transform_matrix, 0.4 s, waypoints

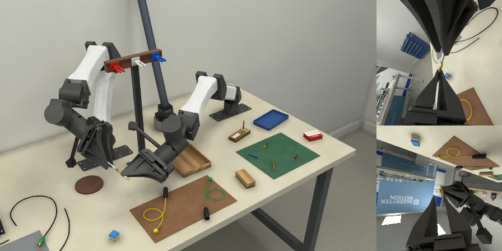R 325 -390 168, 84 38 -38, -51 79 -33, 20. L 365 -356 150, 16 -93 -33, -50 21 -84, 6. Camera 1185 -688 824, -71 48 -51, 56 83 -1
right matrix: -0.175 -0.512 0.841 0.325 -0.477 0.791 0.383 -0.390 -0.861 -0.334 -0.383 0.168; gripper: 0.020
left matrix: -0.853 -0.495 0.162 0.365 -0.300 0.212 -0.930 -0.356 0.426 -0.842 -0.330 0.150; gripper: 0.006

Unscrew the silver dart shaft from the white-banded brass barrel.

right matrix: -0.507 -0.203 0.838 0.322 0.296 0.872 0.390 -0.388 -0.810 0.446 -0.382 0.162
left matrix: -0.852 -0.497 0.163 0.365 -0.301 0.211 -0.930 -0.356 0.428 -0.842 -0.330 0.150; gripper: 0.000
